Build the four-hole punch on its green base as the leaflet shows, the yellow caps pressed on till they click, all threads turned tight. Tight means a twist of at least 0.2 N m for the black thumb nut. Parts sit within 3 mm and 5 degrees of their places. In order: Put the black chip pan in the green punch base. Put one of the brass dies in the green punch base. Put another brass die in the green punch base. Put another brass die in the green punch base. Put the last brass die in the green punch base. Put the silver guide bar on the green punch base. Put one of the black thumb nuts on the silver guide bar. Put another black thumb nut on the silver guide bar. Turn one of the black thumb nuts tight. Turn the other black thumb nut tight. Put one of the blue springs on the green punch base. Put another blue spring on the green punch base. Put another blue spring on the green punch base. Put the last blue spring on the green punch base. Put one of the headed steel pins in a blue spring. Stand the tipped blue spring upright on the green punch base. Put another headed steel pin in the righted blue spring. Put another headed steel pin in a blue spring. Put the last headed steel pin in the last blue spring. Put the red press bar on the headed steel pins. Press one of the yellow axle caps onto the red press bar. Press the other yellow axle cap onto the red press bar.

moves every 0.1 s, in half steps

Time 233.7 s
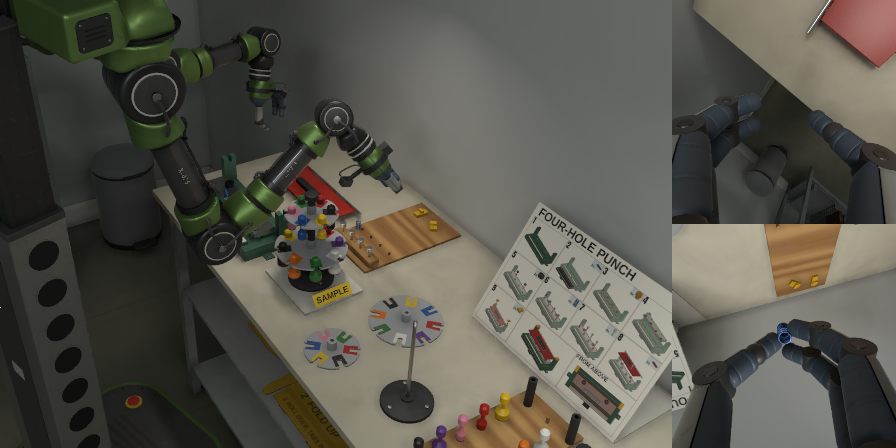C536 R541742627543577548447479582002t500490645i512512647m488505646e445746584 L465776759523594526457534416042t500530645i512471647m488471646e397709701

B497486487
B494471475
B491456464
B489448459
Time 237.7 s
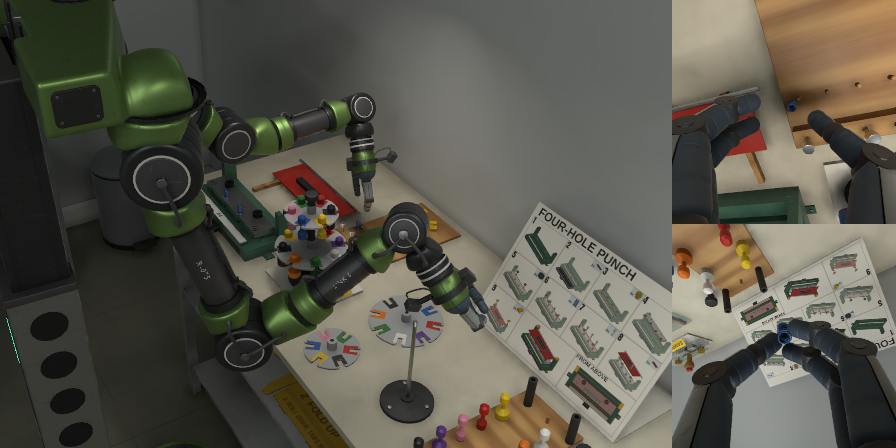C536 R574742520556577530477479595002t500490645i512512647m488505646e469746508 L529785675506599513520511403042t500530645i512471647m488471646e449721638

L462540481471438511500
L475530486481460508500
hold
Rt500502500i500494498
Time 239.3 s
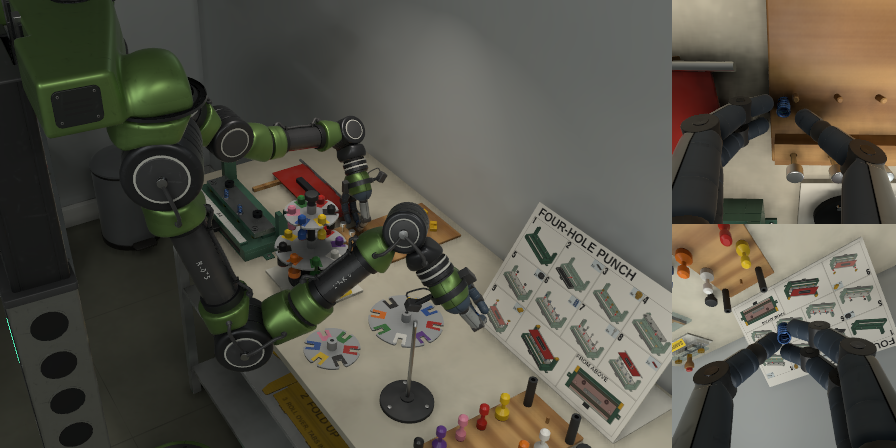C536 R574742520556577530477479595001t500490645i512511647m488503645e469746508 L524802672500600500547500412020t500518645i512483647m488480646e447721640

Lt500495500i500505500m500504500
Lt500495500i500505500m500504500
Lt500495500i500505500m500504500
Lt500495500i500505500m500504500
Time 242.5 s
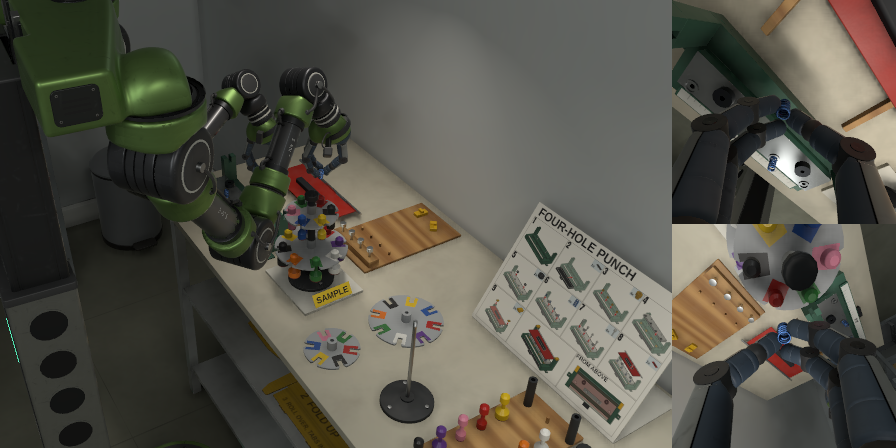C536 R500740637486598517401487490001t500490645i512511647m488503645e465731556 L460780698488599502596512476001t500510645i512488647m488496645e408744629

R382576602486476495500 L412490508505466494500
R383590590485480493500 L412494508505466492500
R384604576485482493500 L412498508505468492500
R389618560485484493500 L412506510503472492500
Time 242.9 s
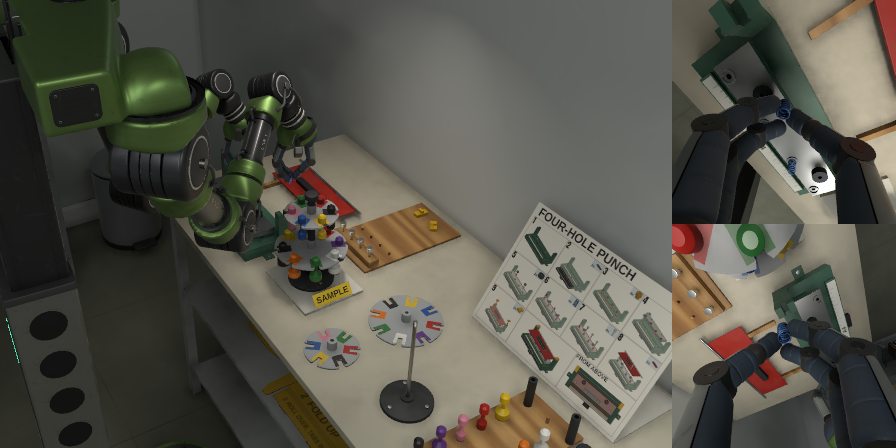C536 R484752650487599508402489481001t500490645i512511647m488503645e457728563 L448779699492600503599508492001t500510645i512488647m488496645e401747623

R393628543487484491500 L412516510503476494500
R398638527489486491500 L419528511502482496500
R405640512489486489500 L425536512500488496500
R420626499491488491500 L439540511
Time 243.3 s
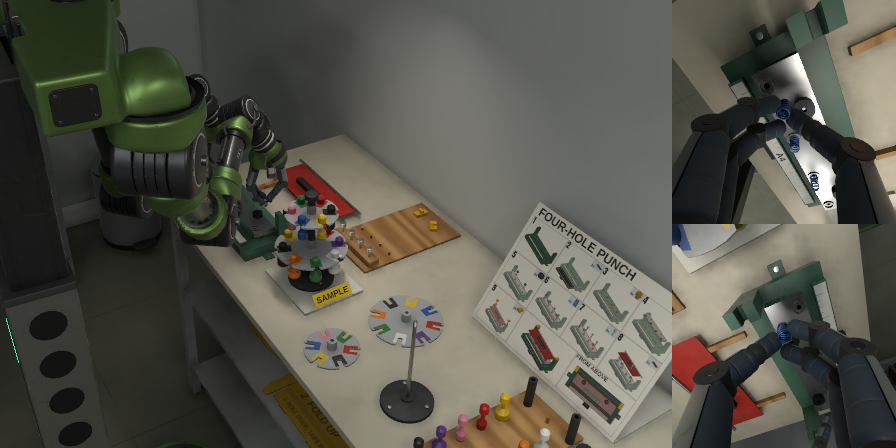C536 R466776656492600499404492473001t500490645i512511647m488503645e449727566 L434783701495600503600505504001t500510645i512488647m488496645e397748618

R437604491493490493500 L453538508
R459568489 L470526505500500498500
L486514501500502500500
hold
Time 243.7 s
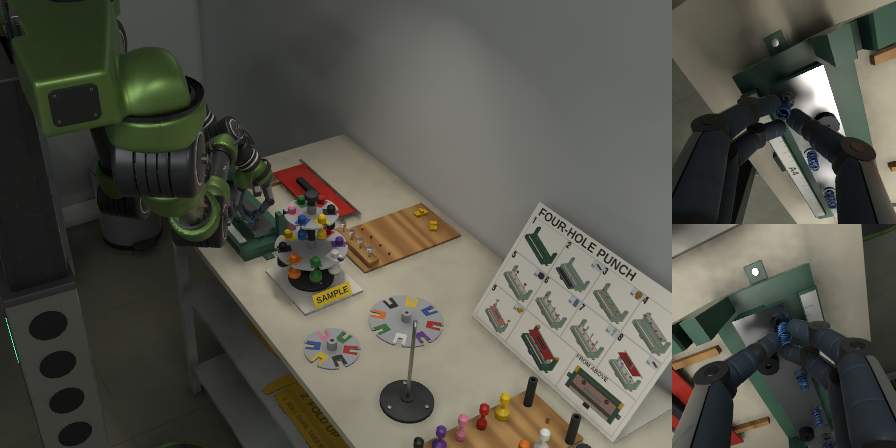C536 R460787655495600496405494470001t500490645i512511647m488503645e445727565 L429788703496600502600504504001t500510645i512488647m488496645e395748617

hold
L500498498500500500500
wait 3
L500496496
R502498496
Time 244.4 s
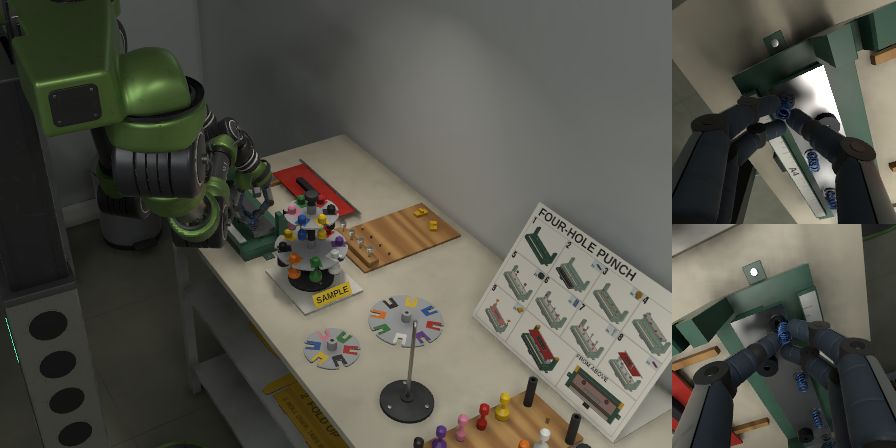C536 R460787655495600496405494470001t500490645i512511647m488503645e445728565 L429788703496600502600504504001t500510645i512488647m488496645e395748618

L499496494
hold
R500498496
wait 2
R502500498502500498500 L500502500
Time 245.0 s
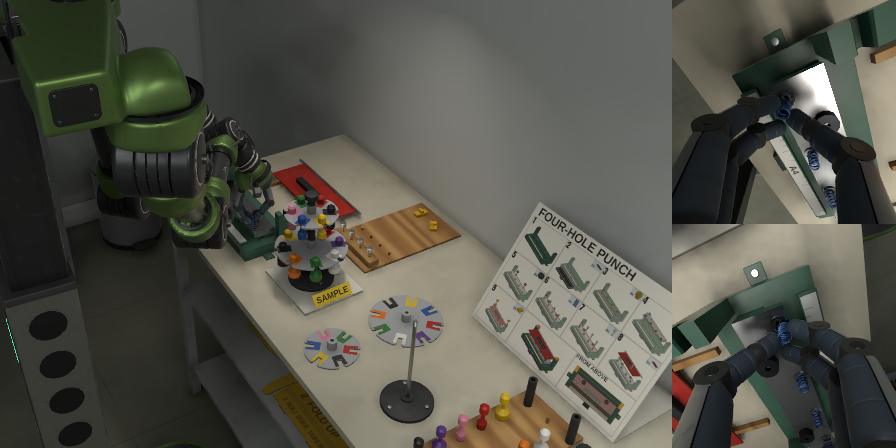C536 R460787655495600496405494470001t500490645i512511647m488503645e445728565 L429788702496600502600504504001t500510645i512488647m488496645e395748617

R504502500502500496500 L502504500498500502500
R504504500 L502506500
R502506500502500496500 L502506500
hold
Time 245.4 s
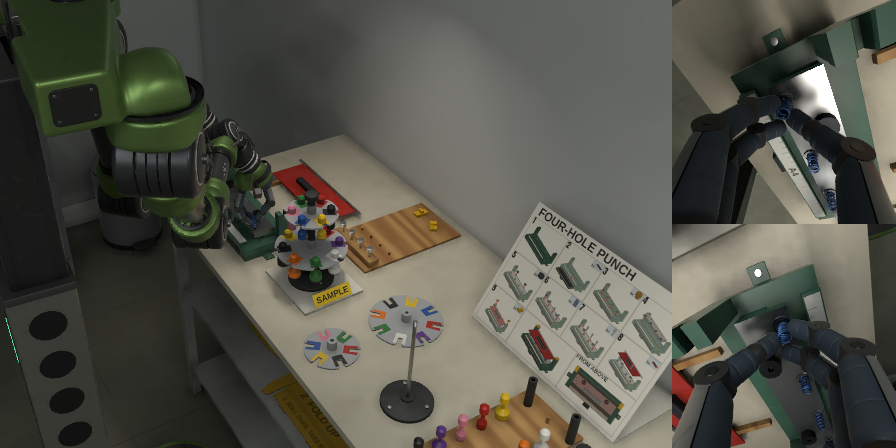C536 R461788655497600497405496470001t500490645i512511647m488503645e445728565 L429789703495600501600505504001t500510645i512488647m488496645e396748618

R500504498
hold
hold
hold
R500502498 L498498496502500502500t500498499i500507497
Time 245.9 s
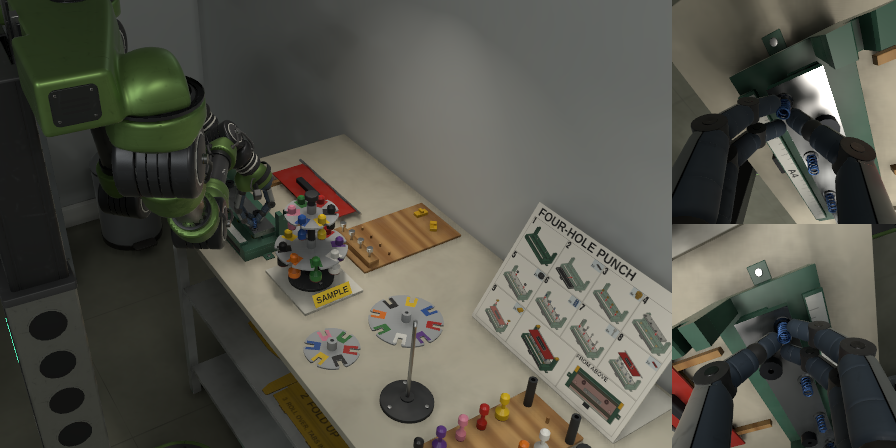C536 R461789655498600497405497470001t500490645i512511647m488503645e444728564 L430789703495600501600505504001t500510645i512488647m488496645e396748618

R502504498 L498500496504500502500
R502504498500500502500
R500504498 L500502496
R500504498 L500502498
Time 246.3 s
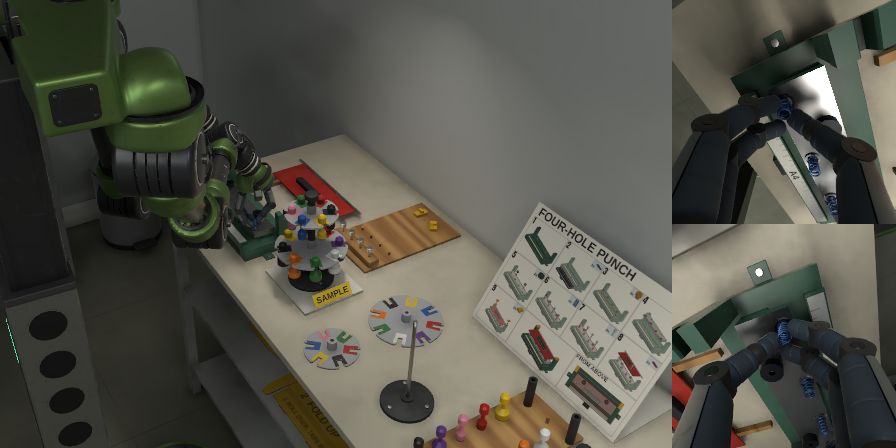C536 R461789655497600497405496470001t500490645i512511647m488503645e445728565 L429789703494600503600506504002t500511645i512489646m488496645e396748617

L500504498
R500502498
R500502496
hold
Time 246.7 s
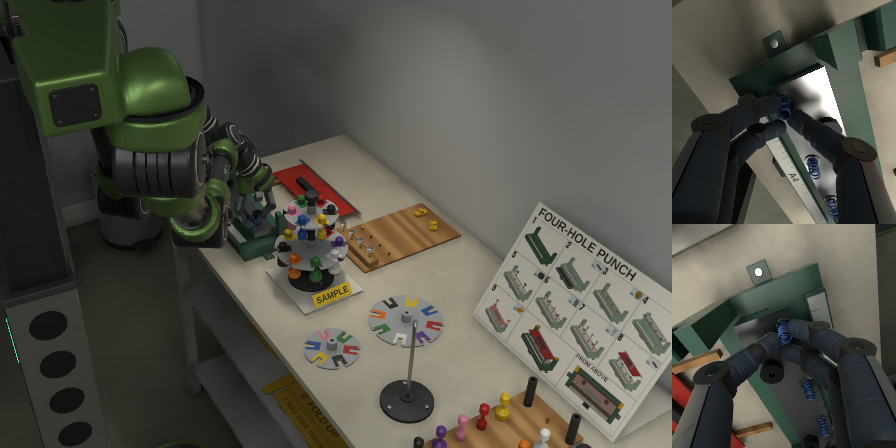C536 R461790655497600497405496470001t500490645i512511647m488503645e445728565 L429790703494600503600506504002t500511645i512489646m488496645e396748617

R498500496
hold
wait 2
Rt500503499i500495498 Li500504498
Rt500501500i500498500 Lt500499500i500501500
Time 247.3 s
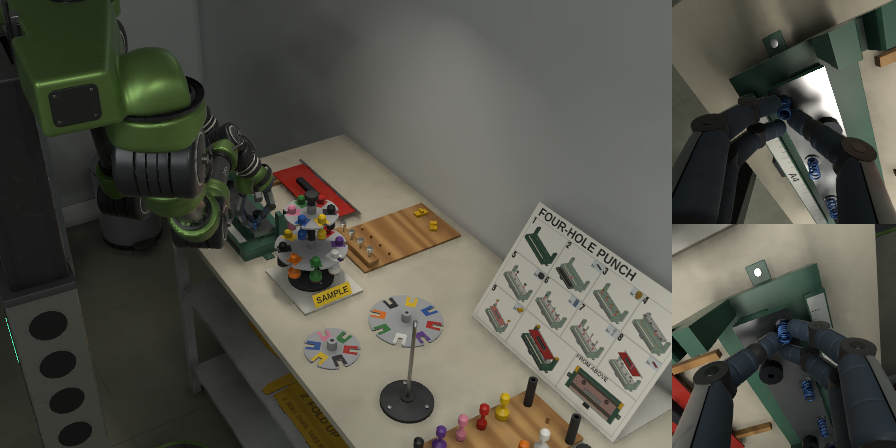C536 R461790655497600497405496470001t500489645i512511647m488503645e445728565 L429790703494600503600506504002t500511645i512489646m488496645e396748617

Rt500499500i500501500m500501500 Lt500501500i500499500m500499500
Rt500498500i500502500m500503500 Lt500502500i500498500m500497500
Rt500496500i500503500m500504500 Lt500504500i500497500m500496500
Rt500495500i500504500m500505500 Lt500505500i500496500m500495500
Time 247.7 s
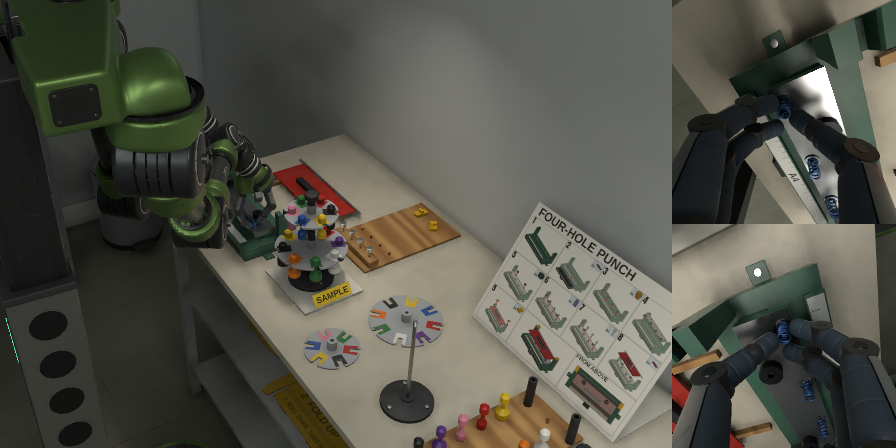C536 R461790655497600497405496470006t500486646i512514647m488506645e445728565 L429790703494600503600506504007t500514645i512486646m488493645e396748617

Rt500492500i500507500m500512501 Lt500506500i500494500m500490501
Rt500494500i500505500m500511502 Lt500505500m500490501
Rm500509502 Li500497500m500492501
Rm500505501 Lm500495501
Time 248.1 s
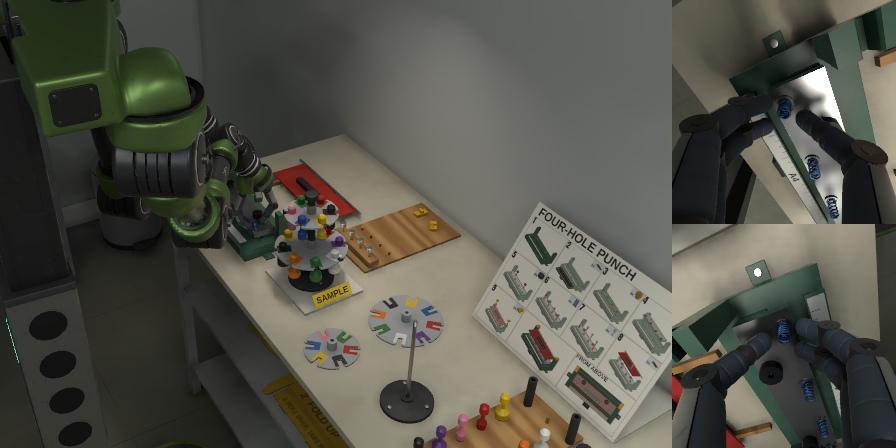C536 R461790655497600497405496470021t500480646i512519647m488517647e445728565 L429790703494600503600506504020t500520645i512481646m488483646e396748617

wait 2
R500496498
R500492498 L500494496
R500488498 L500488496
R500480496 L500480496
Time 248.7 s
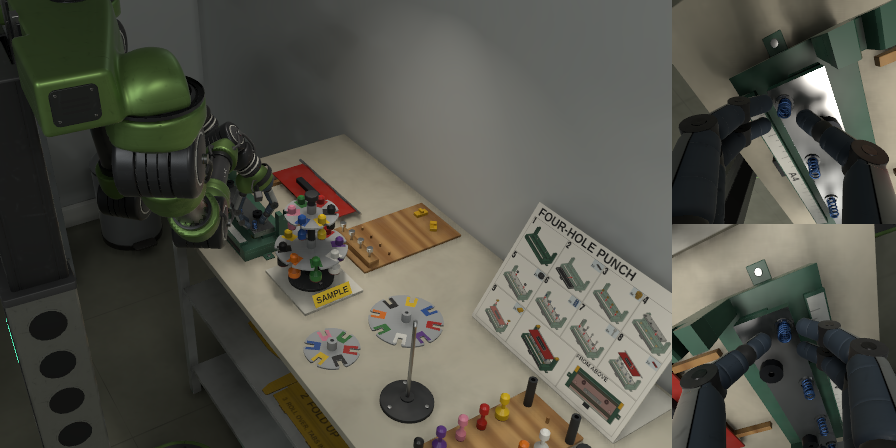C536 R461790655497600497405496470022t500480646i512519647m488519647e445728565 L429790703494600503600506504021t500520645i512481646m488481646e396748617

R500474496 L498472498
R500466496 L498466498
R502456496 L504462496
R517430485494496497500 L536462479500506504500
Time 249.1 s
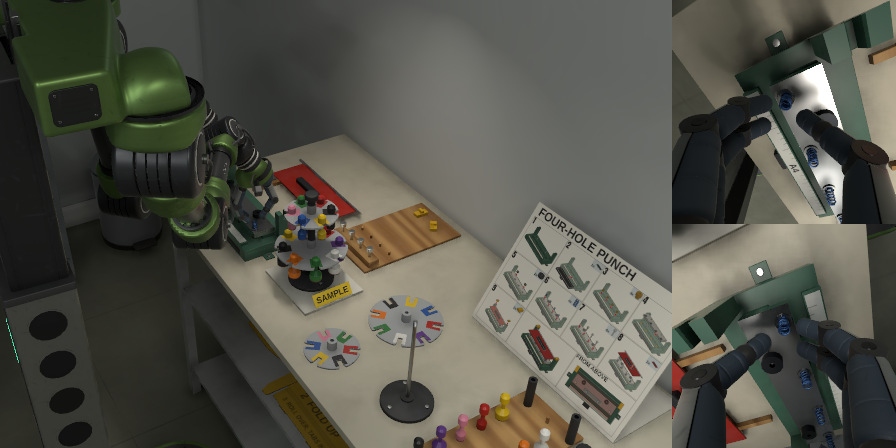C536 R461785655497600497405496470022t500480646i512519647m488519647e445728564 L429785702494600503600506504021t500520645i512481646m488481646e396748618

R534402473490494495500 L573464462501512508500
R559376463488494495500 L610470446501516512500
R576362455490496499500 L631476439501516512500
R594360450496500504500 L643486436501516510500
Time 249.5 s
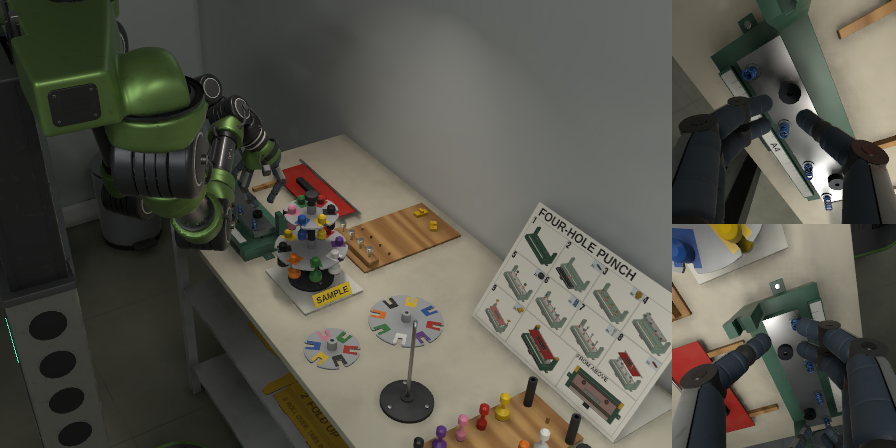C536 R468769651499600492405497468022t500480646i512519647m488519647e447728564 L443781696489599504599511497021t500520645i512481646m488481646e399748618

R602364445503504510500 L647494433501514508500
R611372438509506513500 L647502433500512504500
R619380432515506517500 L645506431500510502500
R626392423522506518500 L642508430498510498500
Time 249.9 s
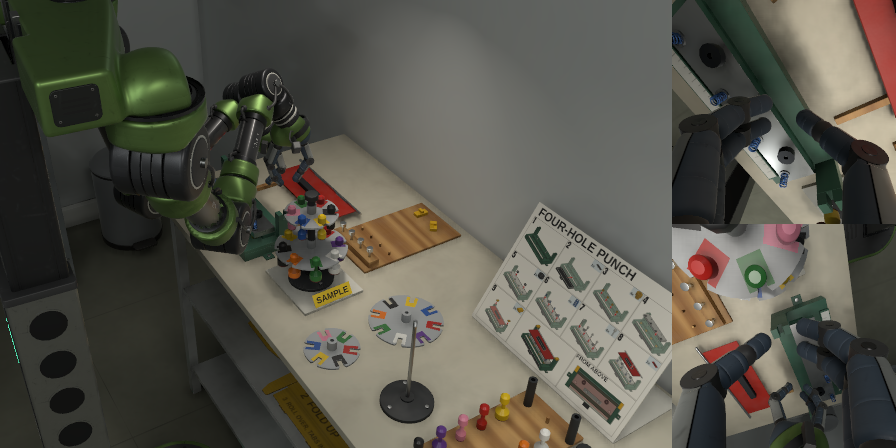C536 R485748642492600496405492470022t500480646i512519647m488519647e456728563 L466780687485599505598515491021t500520645i512481646m488481646e406747619

R631408412528502520500 L642512426498508496500
R634434402532496521500 L640512422497508494500
R636466396534488521500 L637514418497506492500
R628520405532476519500 L635512414497504488500
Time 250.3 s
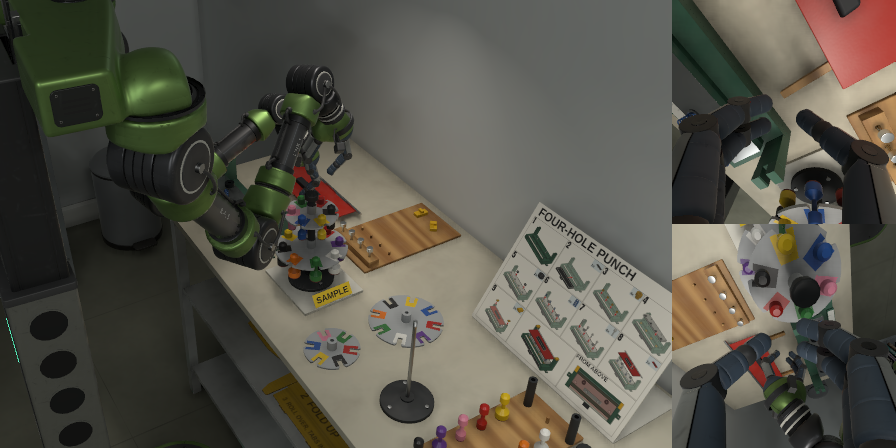C536 R505737629481598511407486467022t500480646i512519647m488519647e469731554 L488783675487599504598513486021t500520645i512481646m488481646e414745620

R620568419527466516500 L633512412497502486500
R605610441519460508500 L631512410495500484500
R595630458512460501500 L629510415495498484500
R582622471507466493500 L614506426495496484500
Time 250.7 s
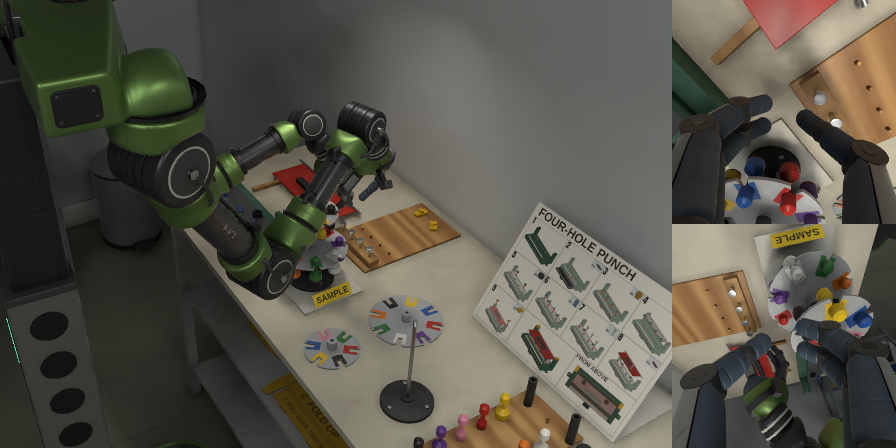C536 R523750619471594518416484448022t500480646i512519647m488519647e475736541 L509785662494600502599506485021t500520645i512481646m488481646e421743619

R569602480503474490500 L593504440495496486500
R545566486501482492500 L559500461
L530498479497498494500
hold
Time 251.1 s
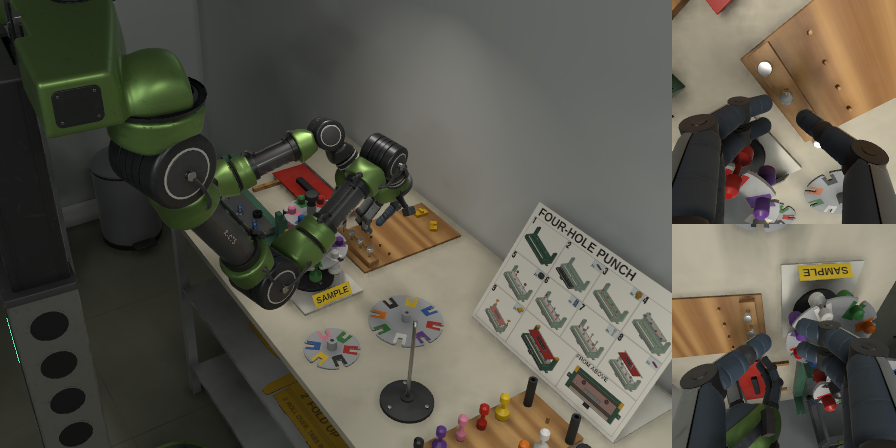C536 R532763616473595516423488438022t500480646i512519647m488519647e476737538 L521785654499600500599501487021t500520645i512481646m488481646e427741619

hold
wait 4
R498498500 L498500500
hold
hold
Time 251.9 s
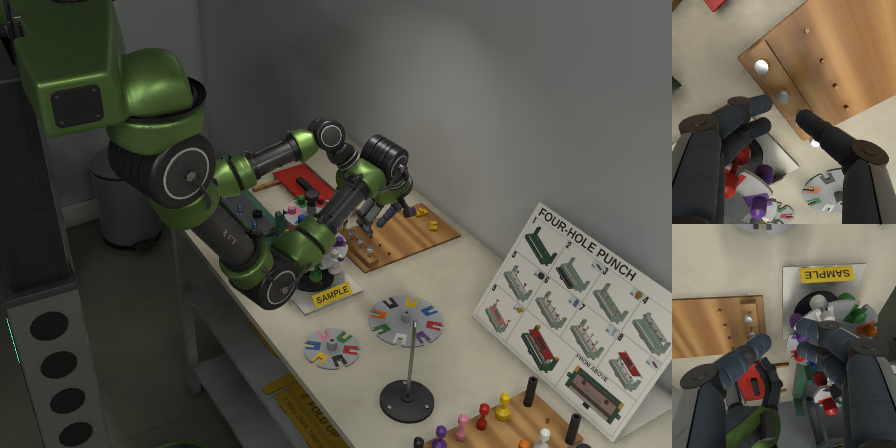C536 R532763616473595516423488438022t500480646i512519647m488519647e476737538 L521786654500600500599500487021t500520645i512481646m488481646e427741619

hold
hold
L500514496t500501500i500499500m500499500
L499530494
L497546494
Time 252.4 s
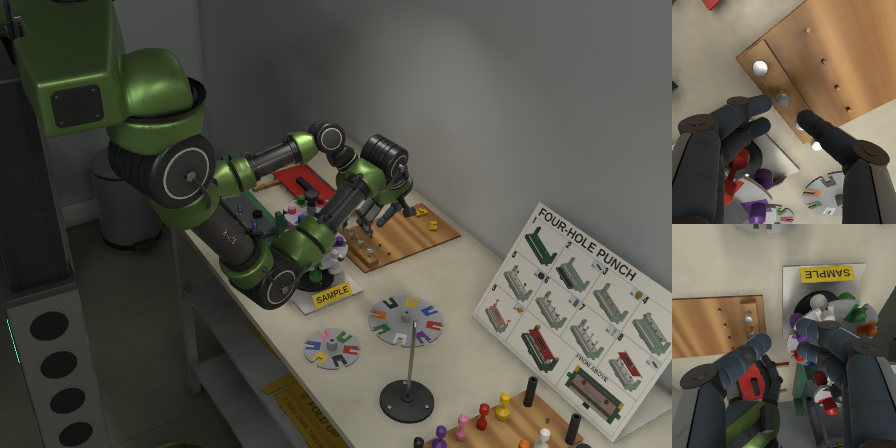C536 R532763616473595516423488438022t500480646i512519647m488519647e476737538 L521788654500600500599500487023t500521645i512481646m488481646e427741619

L497550494
L498544496
L498534496
L498522498
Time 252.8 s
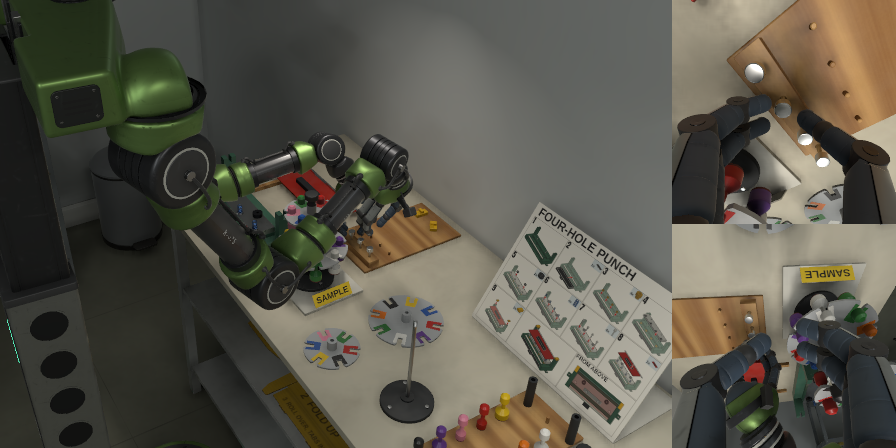C536 R532763616473595516423488438022t500480646i512519647m488519647e476737538 L521795654500600500599500487023t500521645i512480646m488481646e426742618

L498514498
hold
hold
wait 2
Rt500492500i500507500m500508500 Lt500496500i500505500m500504500
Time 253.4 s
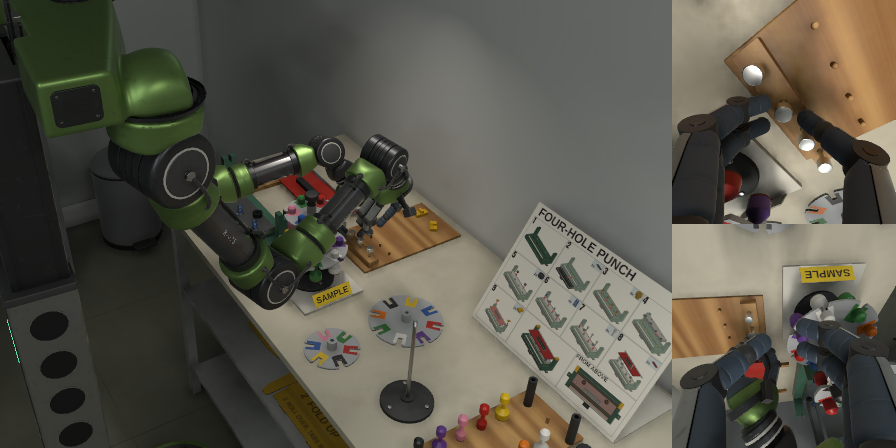C536 R532763616473595516423488438022t500480646i512519647m488519647e476737538 L521796654500600500599500487023t500521645i512480646m488481646e426742618

Rt500488500i500512500m500513500
Lt500496500m500504500
Lt500496500i500505500m500505500
Lt500496500i500505500
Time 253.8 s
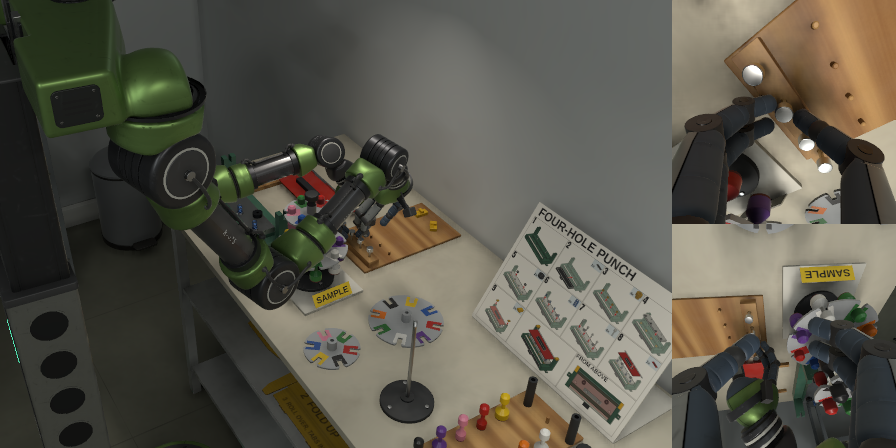C536 R532763616473595516423488438044t500469646i512530647m488530647e476737538 L521796654500600500599500487015t500517645i512485646m488484646e426742618

Lt500496500i500505500m500505500
Lt500499500i500501500m500501500
Lt500497498i500503498m500502499
Lt500495497i500505497m500502498
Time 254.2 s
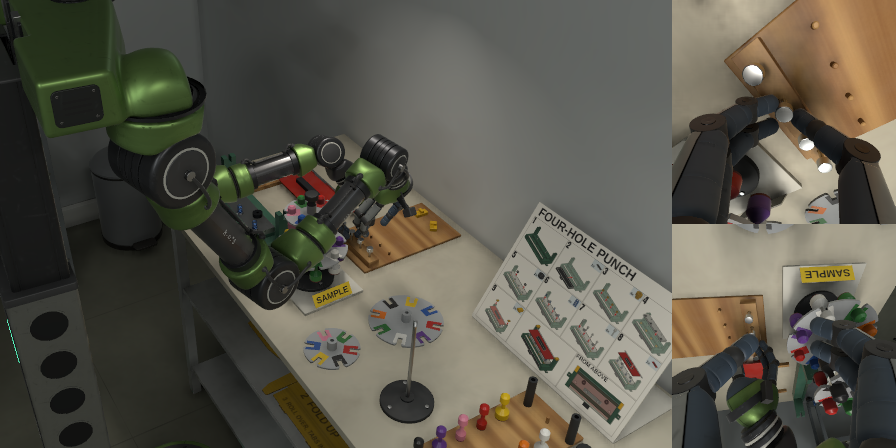C536 R532763616473595516423488438046t500468646i512531647m488531647e476737538 L521796654500600500599500487010t500515646i512487647m488488646e426742618

hold
Lt500495498i500506498m500503499
Lt500496499i500507498
Lm500501500
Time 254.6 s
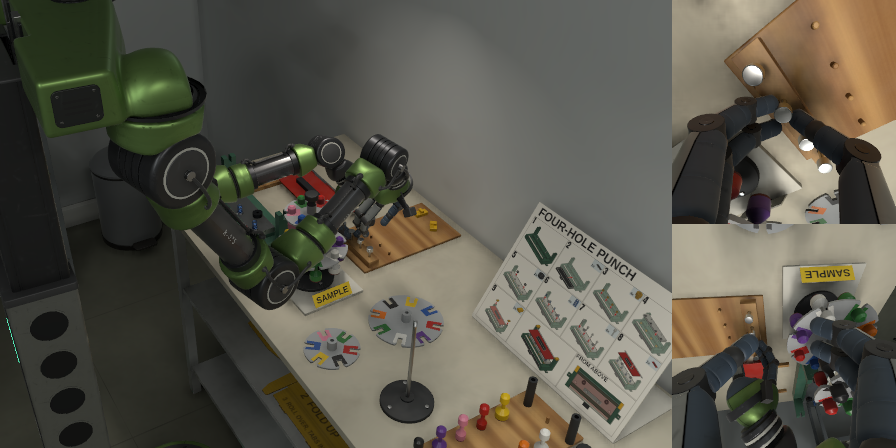C536 R532763616473595516423488438046t500468646i512531647m488531647e476737538 L521796654500600500599500487007t500513644i512487646m488492645e426742618

hold
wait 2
L500494498
L500486498
L500474498
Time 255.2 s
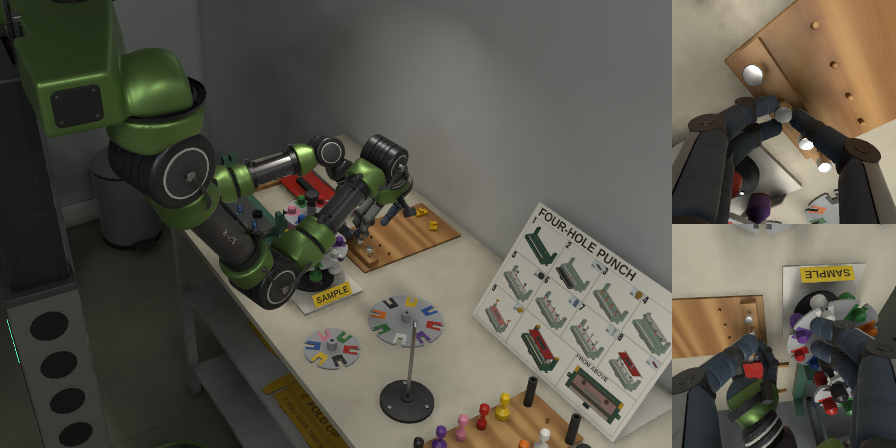C536 R532763616473595516423488438046t500468646i512531647m488531647e476737538 L521796654500600500599500487007t500513645i512487647m488492645e426742618

L498462498
L498452498
L498446498
R499508510496510500500 L483440510502500500500
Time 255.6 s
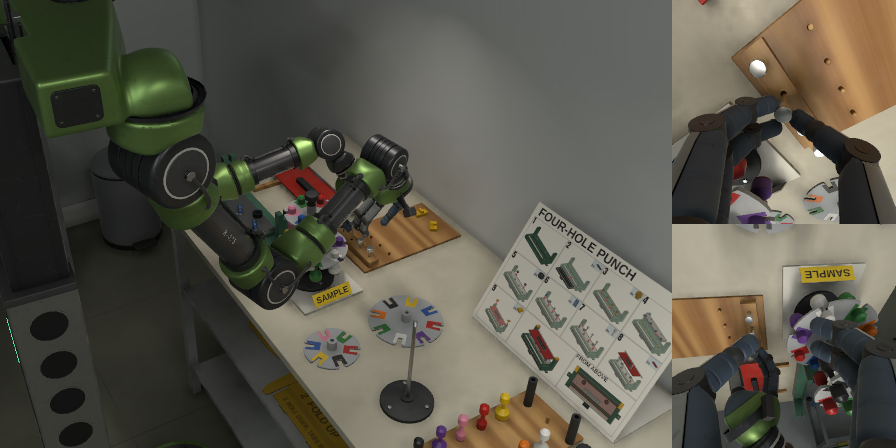C536 R532763616473595516423488438046t500468646i512531647m488531647e476737538 L521790654500600500599500487007t500513645i512487647m488492645e426742618

R499522532486524503500 L456432530
R499546562476544504500 L433440562502500502500
R498568593468562501500 L422462597500502502500
R490582615465572491500 L427490627498502502500
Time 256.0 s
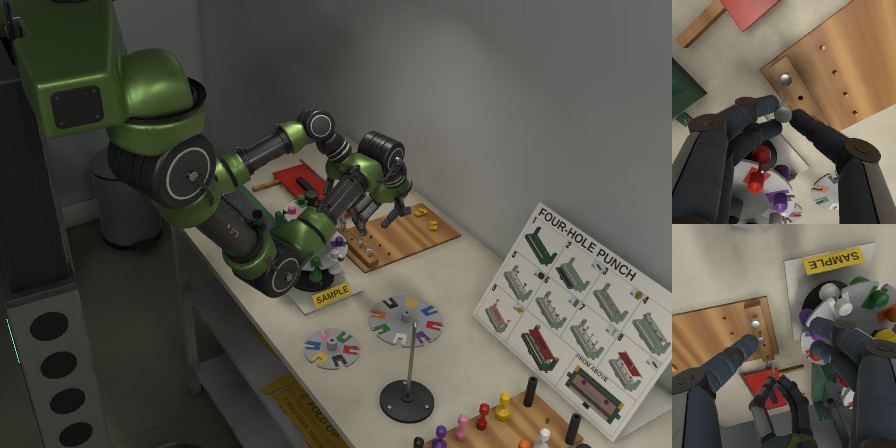C536 R532769623473596511413481454047t500468646i512531647m488532647e478733545 L514781661500600501599500487007t500513645i512487647m488492645e423743620

R479586628468574477500 L436514644
R468576623475562464500 L448526641498500500500
R461562608482544457500 L456528620500498498500
R464540575491526461500 L465524585
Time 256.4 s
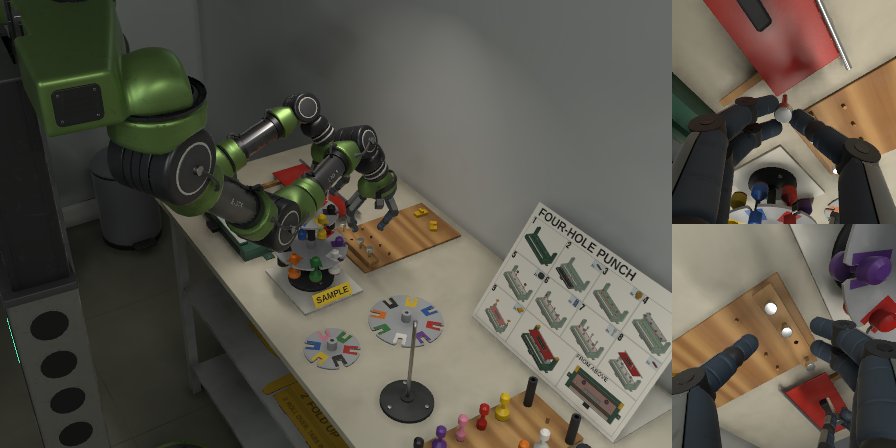C536 R529782642489599502401489490047t500468646i512531647m488532647e476722563 L505784683499600499599500487007t500513645i512487647m488492645e423740629

R474520542 L478512548
R487508515 L490504519
hold
hold
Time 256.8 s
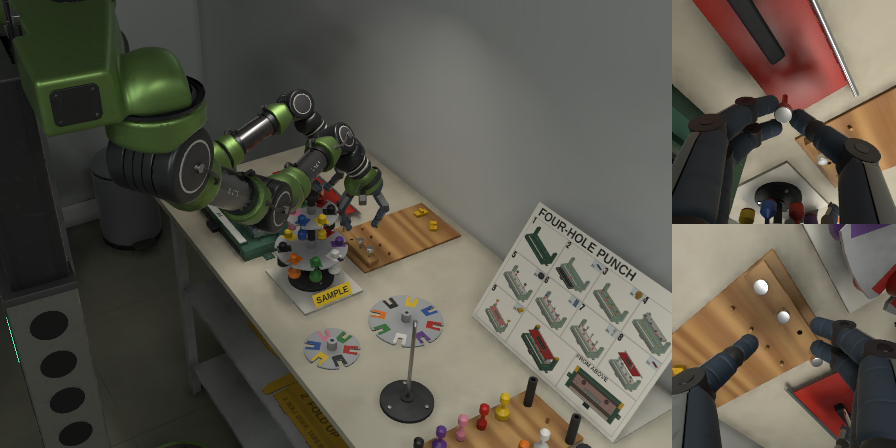C536 R526785648500600500400500496047t500468646i512531647m488532647e473718568 L502786689500600500599500487007t500513645i512487647m488492645e423739631

L500498498502500500500
hold
hold
R498514496t500506500i500494500m500495500
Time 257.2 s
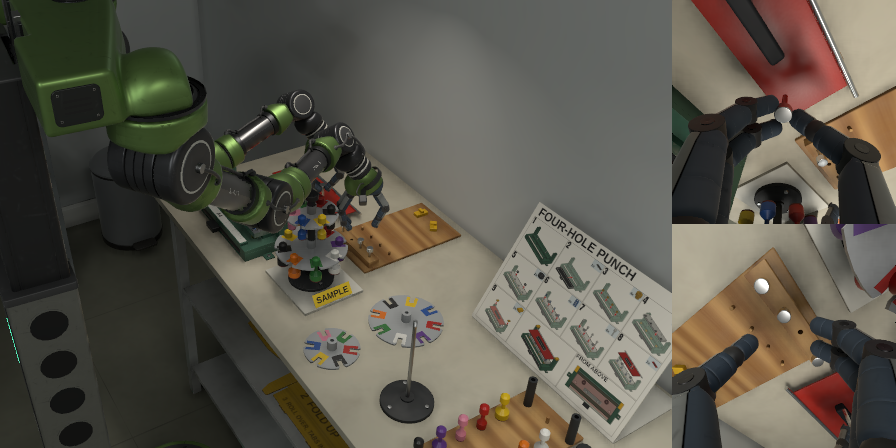C536 R526785648500600501400500495047t500468646i512531647m488532647e473718569 L502786689500600500599500487007t500513645i512487647m488492645e423740631

R499532494498500500500
R499546494t500506500i500494500m500495500
R499550494t500506500i500494500m500495500
R497546494t500506500i500494500m500495500
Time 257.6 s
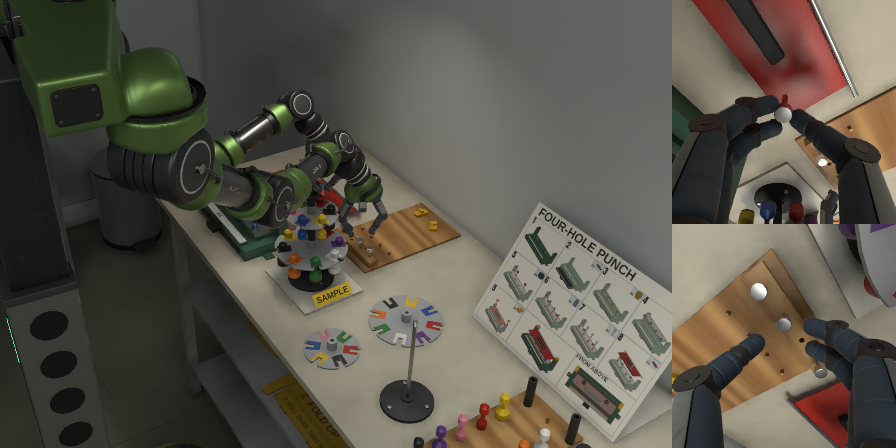C536 R526791648500600499400500496034t500475646i512525647m488526647e474716570 L502786689500600500599500487007t500513645i512487647m488492645e422740631

R498536496t500506500i500494500m500495500
R498524496t500506500i500494500m500495500
R500512496t500506500i500494500m500495500
Rt500506500i500494500m500495500
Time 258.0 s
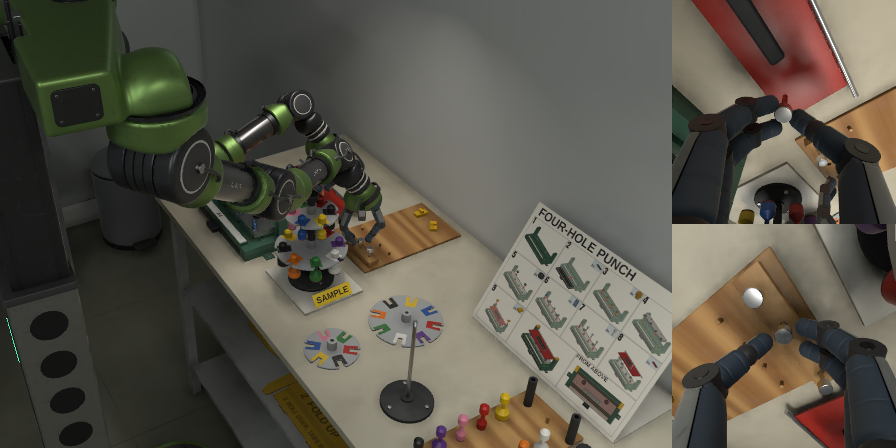C536 R526796648500600499400500495020t500482646i512518647m488520647e474713572 L502786689500600500599500487007t500513645i512487647m488492645e422740631

Rt500506500i500494500m500494500
Rt500505500i500494500m500495500
Rt500501500i500498500m500494500
R498498496i500499499m500494500
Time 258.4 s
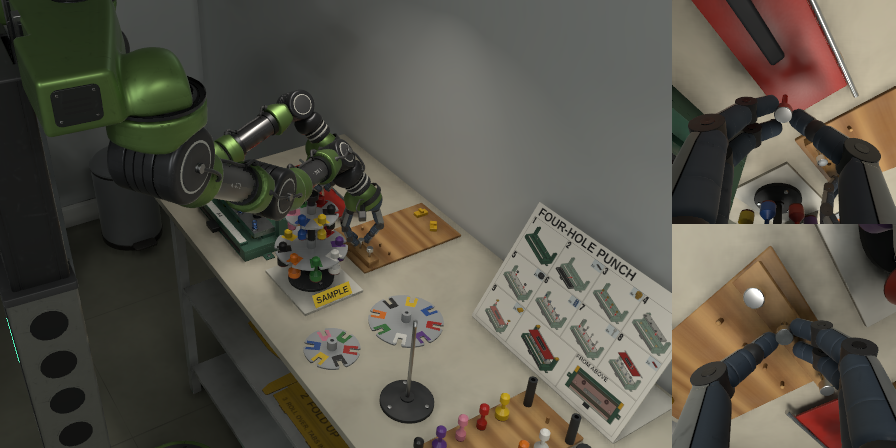C536 R527796648500600500400500495011t500486646i512514648m488515647e475713572 L502786689500600500599500487007t500513645i512487647m488492645e422740631

Rt500505498i500495498m500498499 L500498498
Rt500509497i500493497m500498498
R498496496i500492497m500498498
R498490496
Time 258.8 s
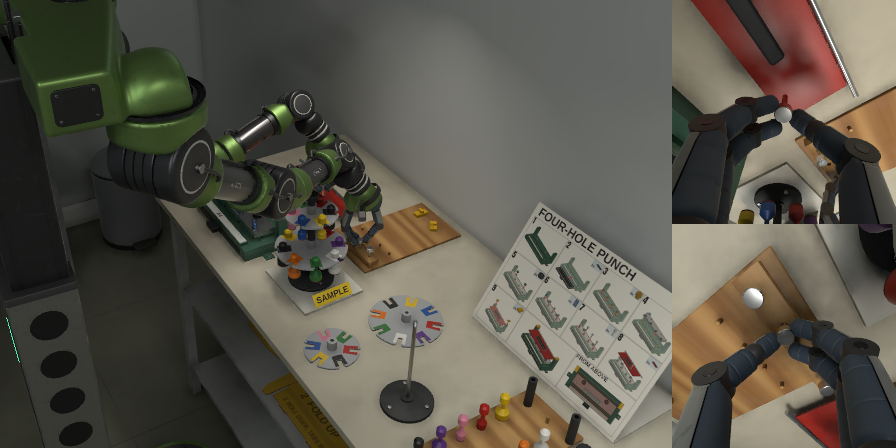C536 R527796648500600500400500495007t500489645i512514647m488510645e475713572 L502786689500600500599500487007t500513645i512487647m488492645e423740631

R498480496i500490497 Lt500497499i500508497
R498468496i500491497
R500456496
R500448496
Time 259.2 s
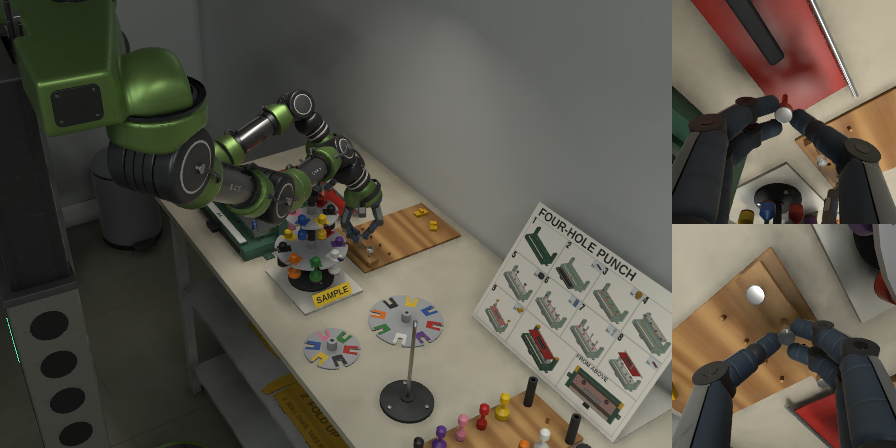C536 R526793648500600500400500496006t500489645i512515648m488510645e474715571 L502786689500600500599500487007t500513645i512487646m488492645e423740631

R496442498500498500500 L496496496
R471432513500494500500 L476492498498496502500
R442424527500486500500 L450488500494492504500
R409418536498480502500 L416480503492486505500
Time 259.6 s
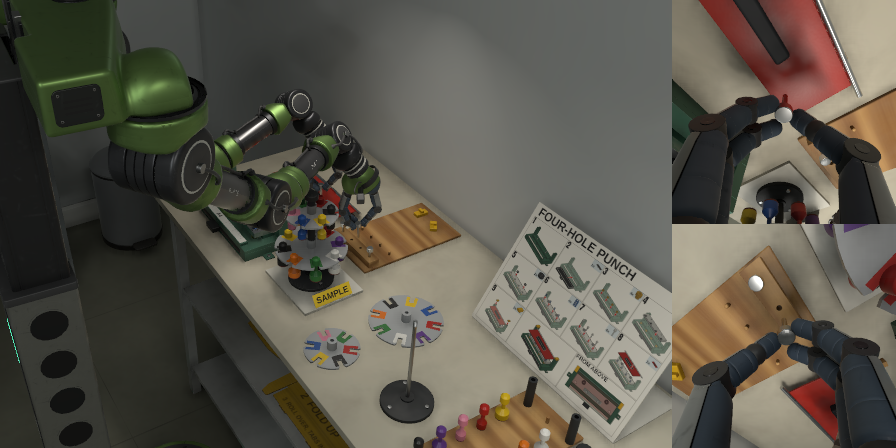C536 R524783650500600500400500493006t500489645i512515648m488510645e472718569 L500785689499600499599501489007t500513645i512487646m488492645e421740631

R388416534496474502500 L392474503492482505500
R371420519494468504500 L376470501494480504500
R362430502495460506500 L369468497497482506500
R358440484495454508500 L369468493500484504500
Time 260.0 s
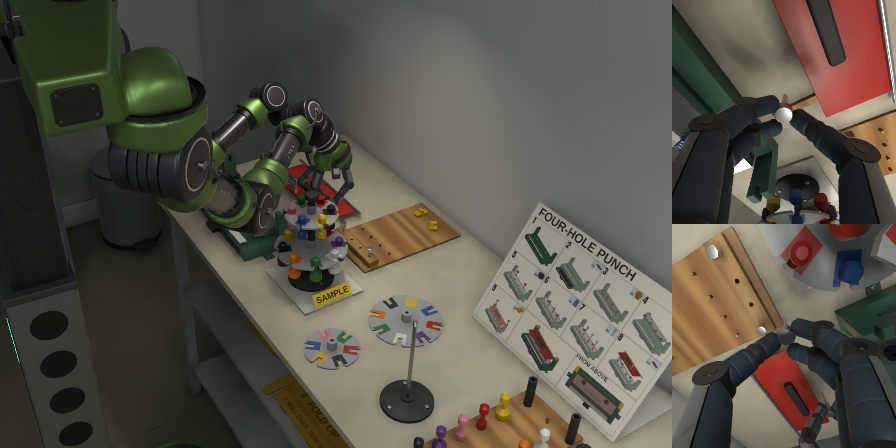C536 R505771654499600497403499477006t500489645i512515648m488509645e463722568 L482781690498600496600502498007t500514645i512487646m488492645e412744627

R355450476495446508500 L369468489502488504500
R352466479499440506500 L368470485504490504500
R348486489502436504500 L368474483506494503500
R352518505502438502500 L366482481508496503500
